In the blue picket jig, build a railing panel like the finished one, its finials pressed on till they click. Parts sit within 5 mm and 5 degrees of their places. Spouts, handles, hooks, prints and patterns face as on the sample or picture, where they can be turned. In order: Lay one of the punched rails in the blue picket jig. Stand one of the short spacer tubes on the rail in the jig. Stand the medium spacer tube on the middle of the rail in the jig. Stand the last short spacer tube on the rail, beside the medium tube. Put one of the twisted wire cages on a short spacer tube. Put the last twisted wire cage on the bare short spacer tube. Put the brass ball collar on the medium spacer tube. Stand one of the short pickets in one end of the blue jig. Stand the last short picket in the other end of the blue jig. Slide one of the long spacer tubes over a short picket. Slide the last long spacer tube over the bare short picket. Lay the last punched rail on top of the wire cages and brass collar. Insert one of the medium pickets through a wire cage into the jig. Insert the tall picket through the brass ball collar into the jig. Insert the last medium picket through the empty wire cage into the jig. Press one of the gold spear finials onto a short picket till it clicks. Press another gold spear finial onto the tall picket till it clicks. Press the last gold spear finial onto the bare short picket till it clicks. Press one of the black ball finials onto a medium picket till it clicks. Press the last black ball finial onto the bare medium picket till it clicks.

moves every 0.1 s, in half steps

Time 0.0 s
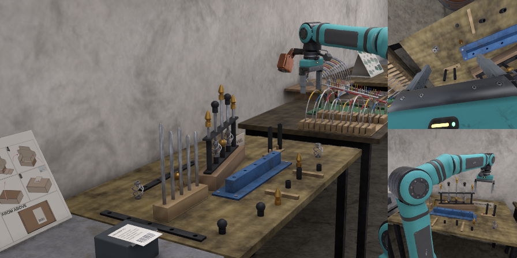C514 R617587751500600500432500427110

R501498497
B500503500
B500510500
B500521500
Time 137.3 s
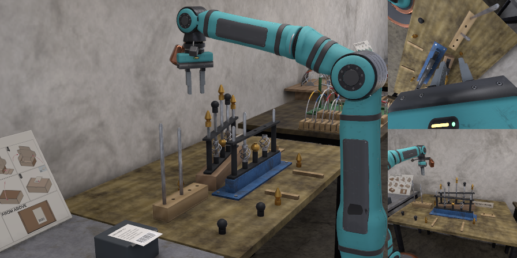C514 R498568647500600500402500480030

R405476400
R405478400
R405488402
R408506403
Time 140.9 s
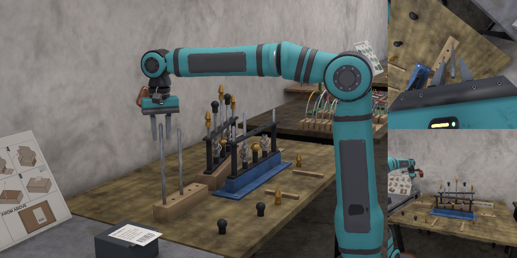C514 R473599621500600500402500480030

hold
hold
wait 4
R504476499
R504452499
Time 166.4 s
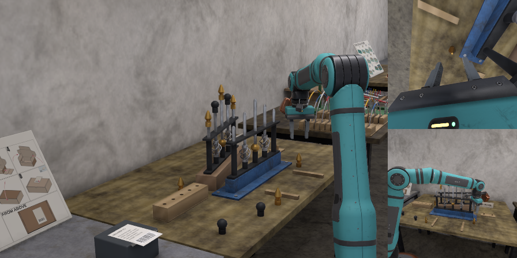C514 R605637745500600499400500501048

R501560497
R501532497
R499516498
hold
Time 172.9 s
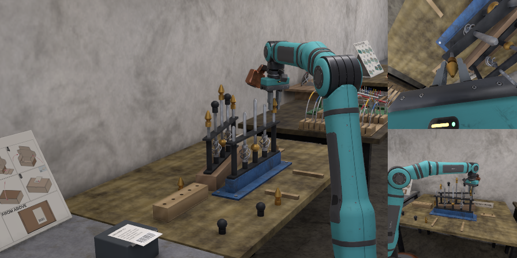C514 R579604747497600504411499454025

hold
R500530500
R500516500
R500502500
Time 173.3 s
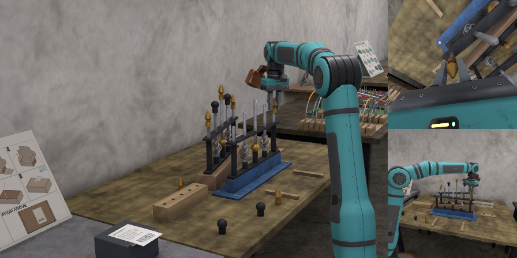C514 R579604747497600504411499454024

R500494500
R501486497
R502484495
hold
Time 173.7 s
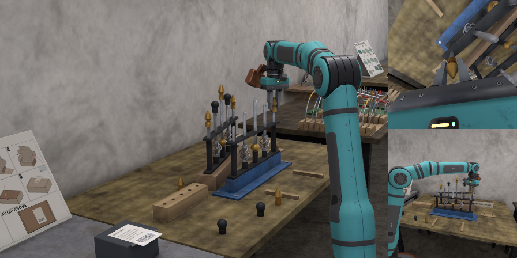C514 R579603748497600503411499454024

R500488496
hold
hold
hold
R500500496
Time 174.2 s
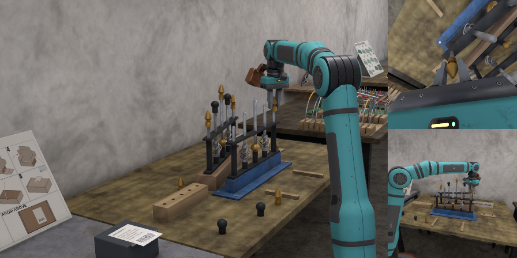C514 R579602747497600503411499454024

R500506496
R500508496
R501504497500500500517
hold
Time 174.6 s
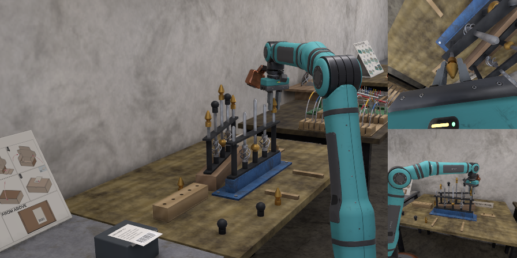C514 R579604747497600504411499454024

hold
hold
hold
hold
R499494496
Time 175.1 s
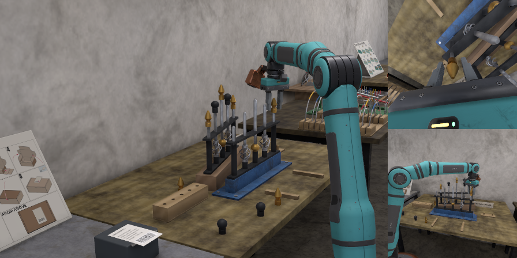C514 R579604747497600503411499454041

R499472496
R499444496
R500406496
R500384489500498500500
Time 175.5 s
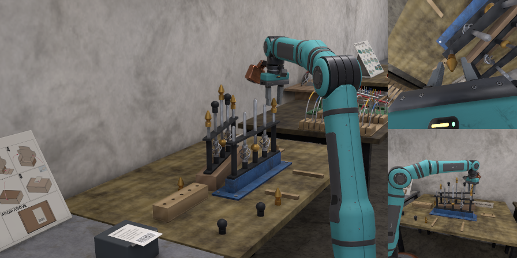C514 R579597747497600503411499454041

R496386458499494498500
R491406424499492498508
R486452389499492498500
R485494370499492498500
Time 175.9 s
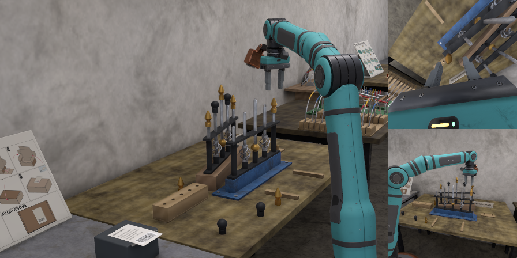C514 R578581738498600503413500451049

R484528362499492498500
R483542360500492500500
R483544360498494501500
R483544360498494501500
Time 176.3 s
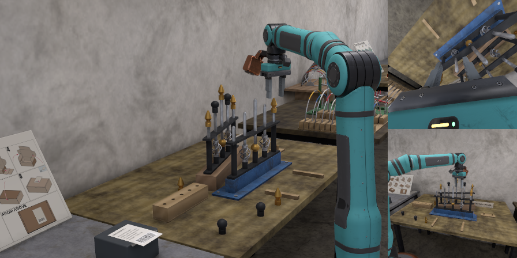C514 R575586718498600503415500448049

R483544360497494499500
R483544360499492498500
R483544360500492500500
R482544361500492500500
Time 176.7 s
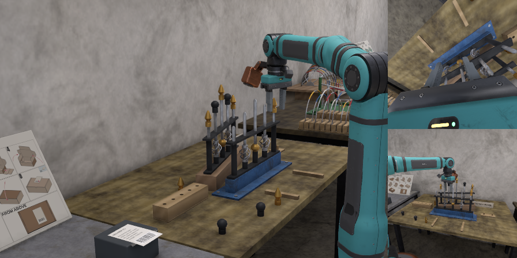C514 R572595692499600502417501444049

R482546361498494501500
R482546363498494501500
R486554366498492501500
R485562370498492501500
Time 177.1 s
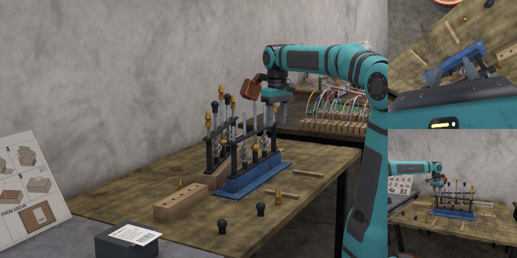C514 R569603669499600502420500441049

R487578380497492499500
R488592393497492499500
R491610413497492499500
R494620429498492501500
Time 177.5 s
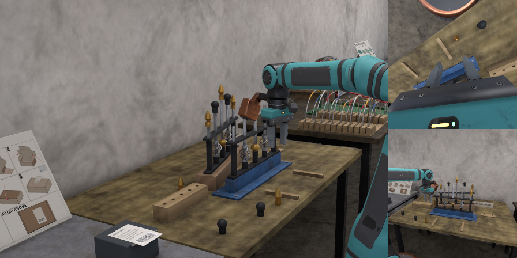C514 R567618650500600501423501437049

R496626452498492501500
R496624469
R500604483500496500500
R501576491
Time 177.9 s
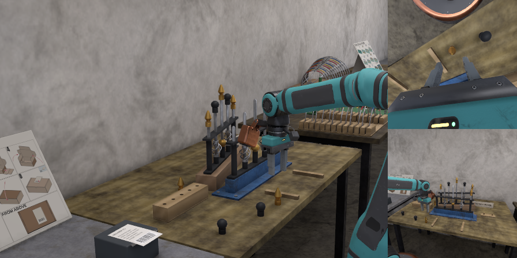C514 R566639644500600500425500434049

R500544496500498500500
R501520497
R500506500
hold
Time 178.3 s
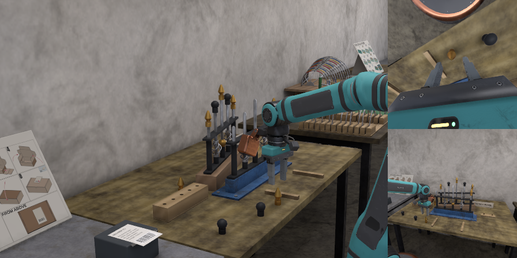C514 R566645643500600500426500433049

hold
hold
R502498499
R503500501
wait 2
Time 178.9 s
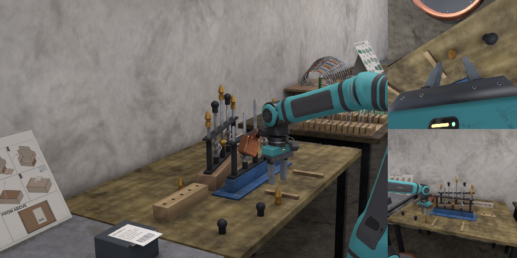C514 R566645644500600500426500433049

R502498499
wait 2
R502518499
R504542499
R504562499
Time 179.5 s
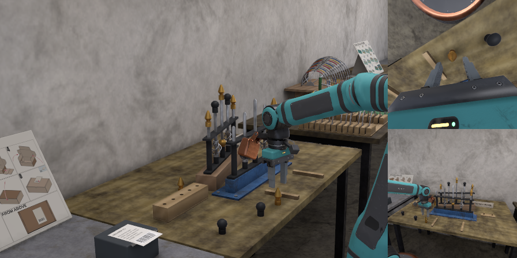C514 R567649644500600500426500433049

R502570499
R502564499
R502556499
R502536499
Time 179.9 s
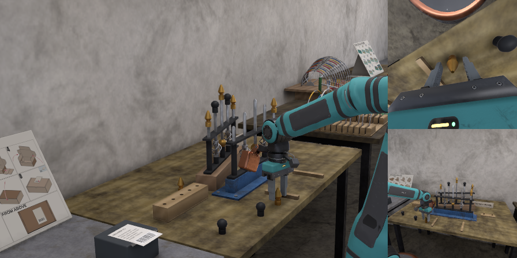C514 R567660644500600500426500433049

R502520499
hold
hold
hold
R499498498500500500460
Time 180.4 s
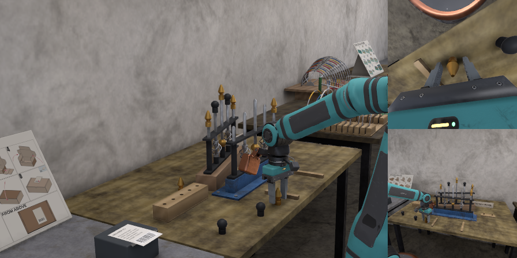C514 R567662644500600500426500433049

R499498498500500500460
R499498498500500500460
R502498499501500502474
hold
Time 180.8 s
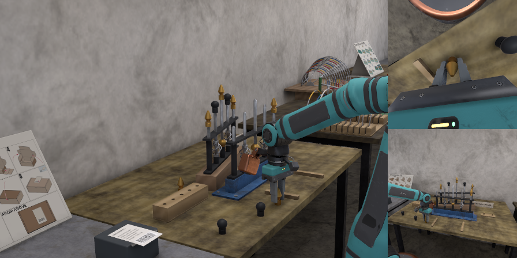C514 R567662644500600500426500433025

hold
hold
hold
R502476499
R500450500500498500500
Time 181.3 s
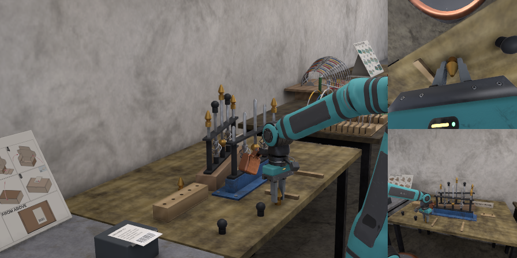C514 R567662644500600500426500433025

R500412504500496500500
R499388509500494500500
R498372518500492500500
R497368525500492500500
